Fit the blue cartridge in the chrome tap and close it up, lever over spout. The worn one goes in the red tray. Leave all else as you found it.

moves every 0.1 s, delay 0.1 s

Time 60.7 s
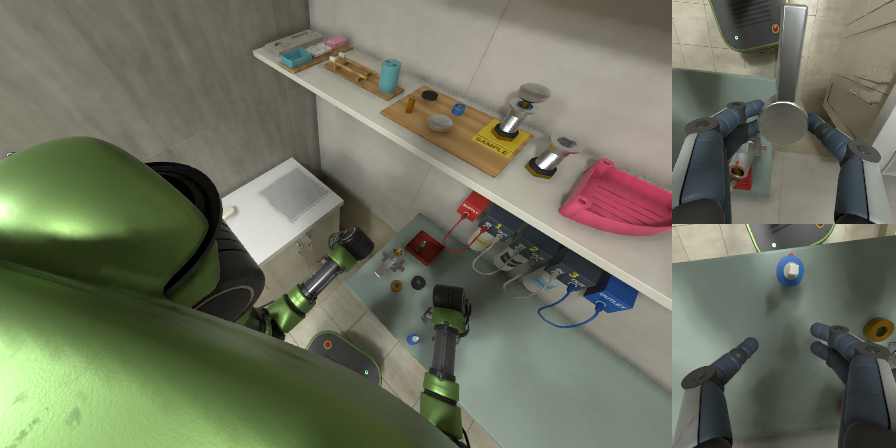C558 R589719278496600504433494574057t500463646i512537647m488537647e552658207 L505698332504600496432506573041t500530645i512471646m488473646e452658265

R473499484500497500500t500505499i500496499m500496499
R470499482500496500500t500518495i500485497m500484497
R474499484500496500500t500493502i500504501m500504501
R482500489500497500500m500504501
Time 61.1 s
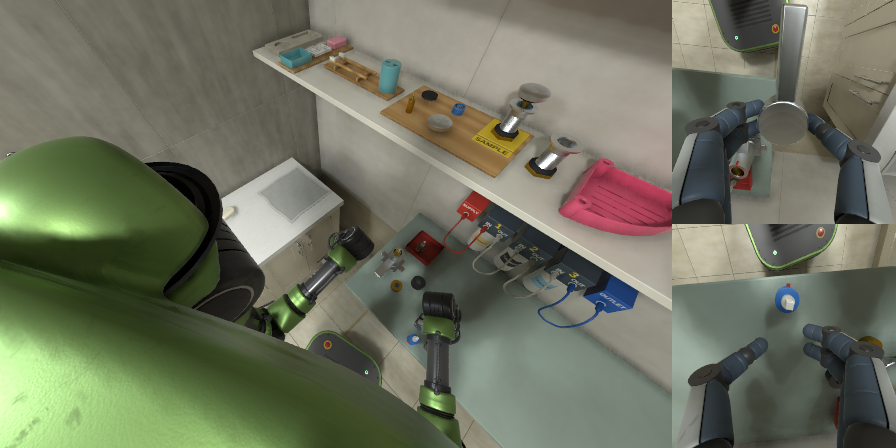C558 R579719273496600504430495571031t500477643i512525645m488525645e551657199 L505698332504600496432506573041t500530645i512471646m488473646e453658265

R490500494
R494500497
Rt500498500
Rm500501500
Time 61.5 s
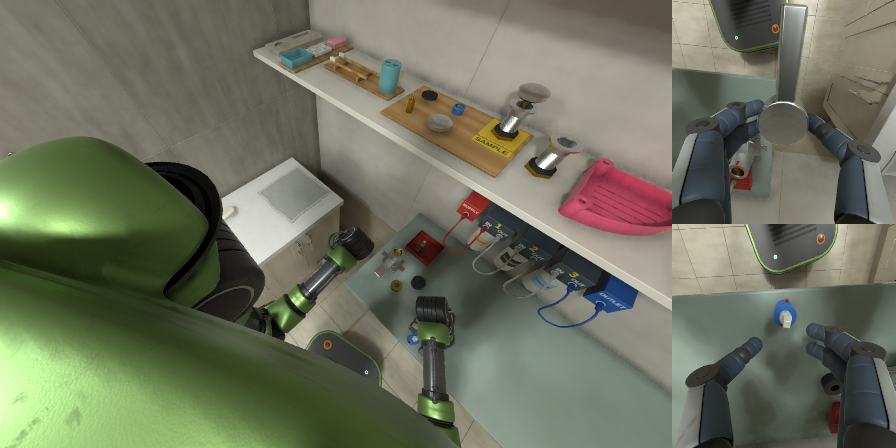C558 R577719271496600504429495570048t500467646i512533647m488532646e551657197 L505698332504600496432506573041t500530645i512471646m488473646e453658265

hold
hold
R495507496
R490514494
R491522494500501500500
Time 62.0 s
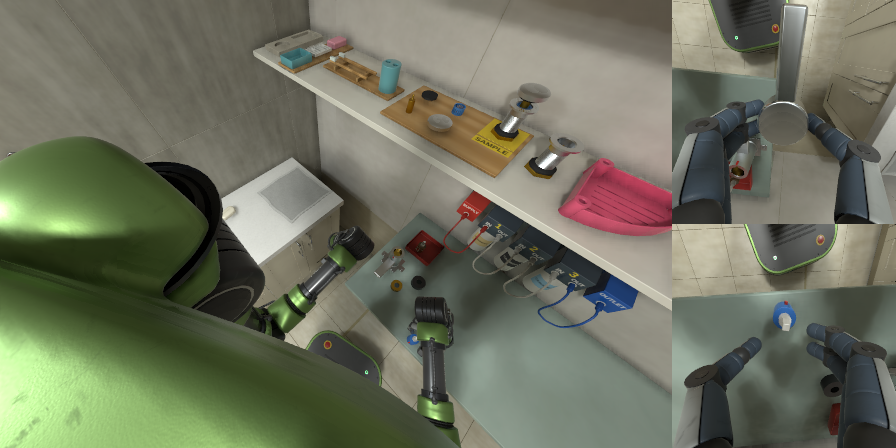C558 R576720271496600504429495570050t500466646i512533647m488533646e551656196 L505698332504600496432506573041t500530645i512471646m488473646e453658265

R495525497
R498527499
R499525500
R500518499
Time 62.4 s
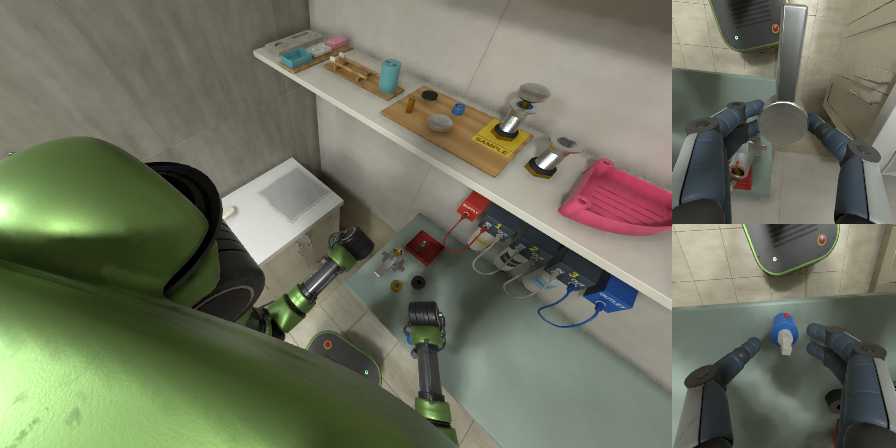C558 R574730270496600504429495571050t500466646i512533647m488533646e552656196 L505698332504600496432506573041t500530645i512471646m488473646e453658265

R500509499
hold
R499500499
hold
hold
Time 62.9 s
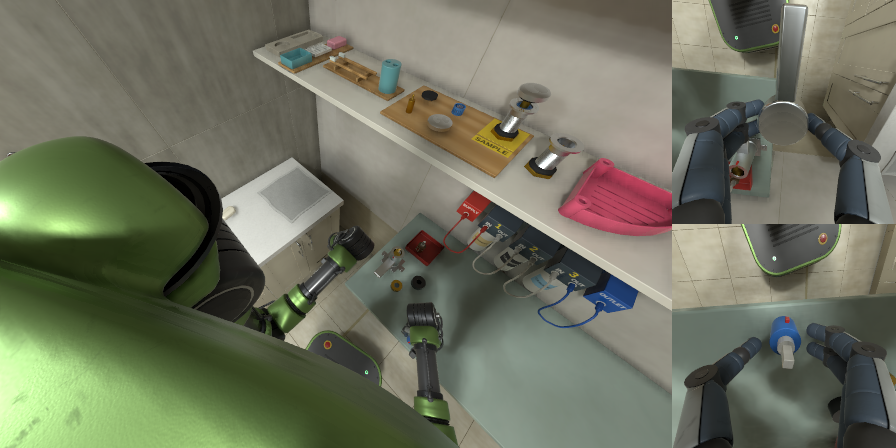C558 R574733270496600504430494571050t500466646i512533647m488533646e552657197 L505698332504600496432506573041t500530645i512471646m488473646e453658265

hold
Rt500504500i500496500m500496500
Rt500505500i500495500m500495500
Rt500505500i500495500
Rt500505500i500495500m500495500
Rt500505500i500495500m500495500
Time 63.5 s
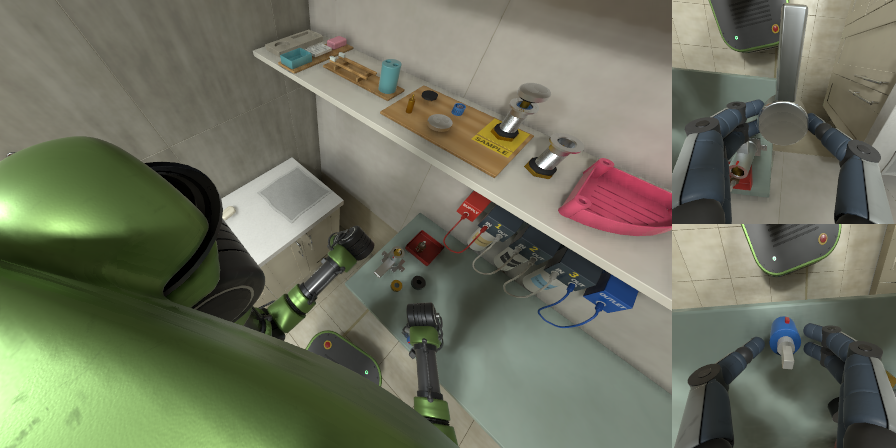C558 R574733270496600504430494571041t500471646i512528647m488528646e552657197 L505698332504600496432506573041t500530645i512471646m488473646e453658265

Rt500505500i500495500m500495500
Rt500505500i500495500m500495500
Rt500505500i500495500m500495500
Rt500502500i500495500m500495500
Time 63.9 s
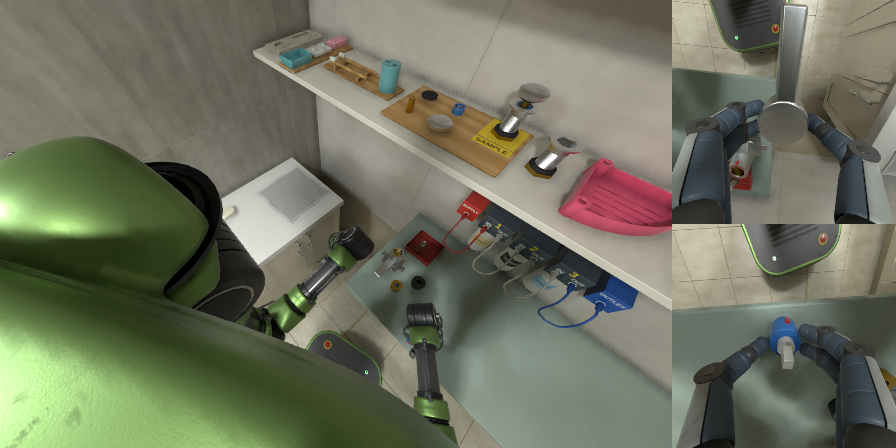C558 R574733270496600504430494571031t500476646i512524647m488524646e552657197 L505698332504600496432506573041t500530645i512471646m488473646e453658265

Rt500507498i500495499m500495499
R500500499t500522490i500484494m500484494
Rt500535481i500474489m500474489
R500497500t500537478i500471486m500471486
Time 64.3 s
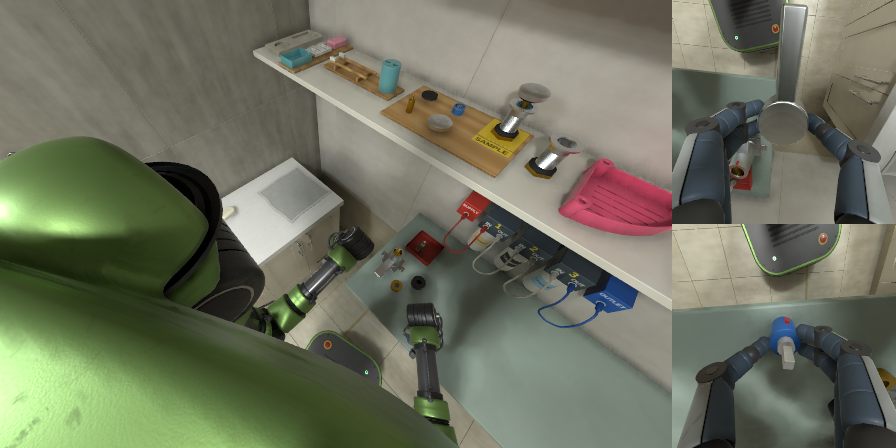C558 R574733270496600504430494571026t500479645i512521646m488522647e552657197 L505698332504600496432506573041t500530645i512471646m488473646e453658265

R499484502501500500500t500535480i500470486m500469486
R499471507502500499500
R497465522504499499500t500534481
R496467539505497498500
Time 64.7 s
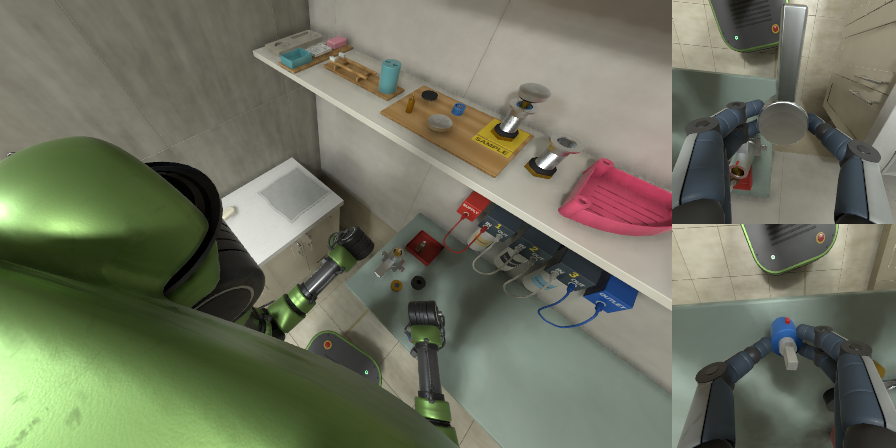C558 R574725273497600506429493570024t500480644i512521646m488522646e552657197 L505698332504600496432506573041t500530645i512471646m488473646e452658265

R495473553506496499500
R495478559506495499500
R495481561505495499500
R495482562504495499500
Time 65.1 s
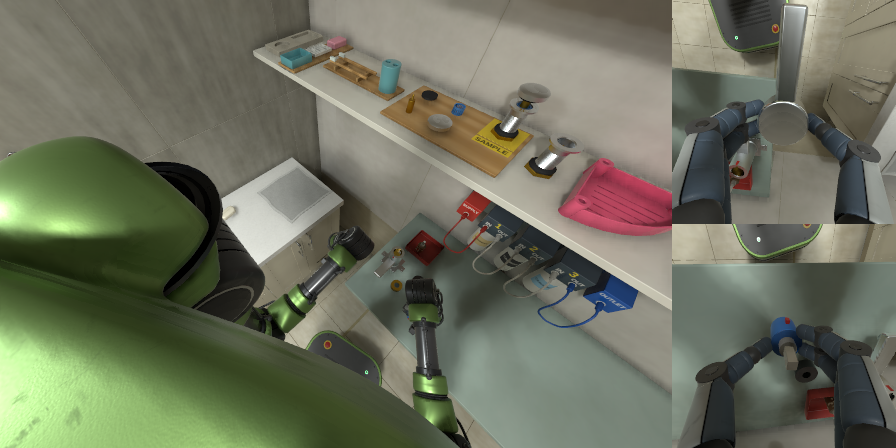C558 R572717291498599512426490566024t500480644i512521646m488522646e554658207 L505698332504600496432506573041t500530645i512471646m488473646e453658265

R495482562503495500500
R494481562502495500500
R494481562500494500500
R495481562499495500500
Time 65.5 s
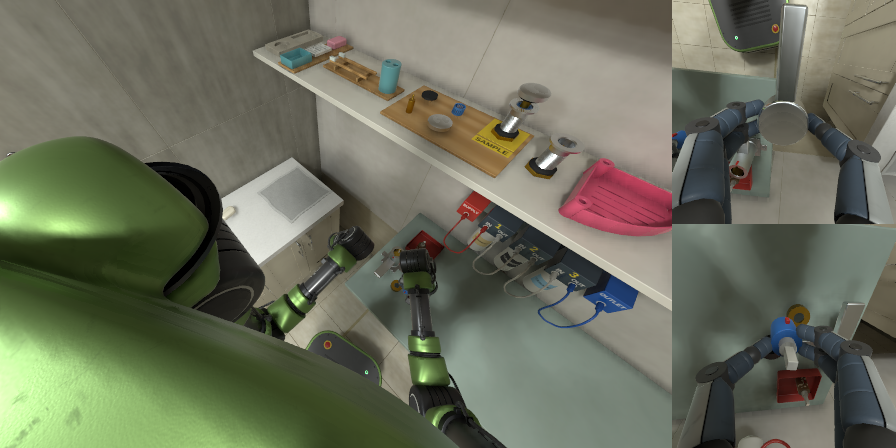C558 R570711313497599515422489561024t500480644i512521646m488522646e555657227 L505698332504600496432506573041t500530645i512471646m488473646e452658264

R495482562498495500500
R495483562497495500500
R495486560495495501500
R495490554493495501500
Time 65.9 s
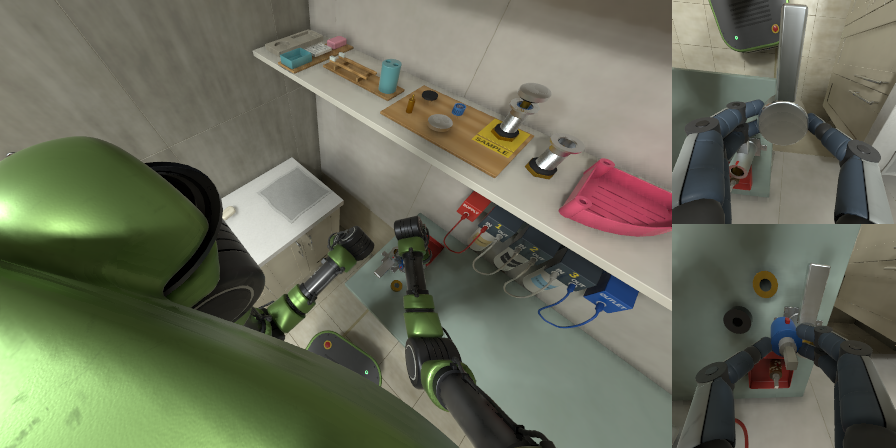C558 R568705339496599510417491556024t500480644i512521646m488522646e555648257 L505698332504600496432506573041t500530645i512471646m488473646e452658264

R497498539494497501500t500533482m500468485
R498505523496499500500
R499507510498500500500
R500504503
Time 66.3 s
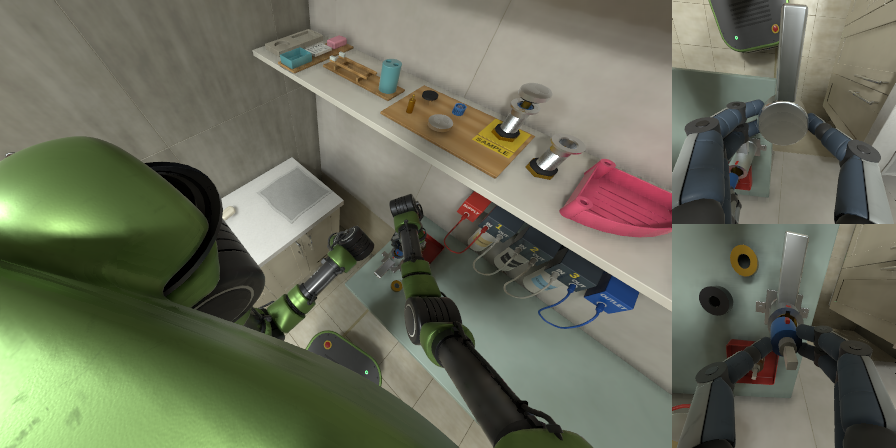C558 R567705349495600503416495554024t500480644i512521646m488522646e555639270 L505698331504600496432506573041t500530645i512471646m488473646e452658263

hold
hold
R500499499
hold
hold
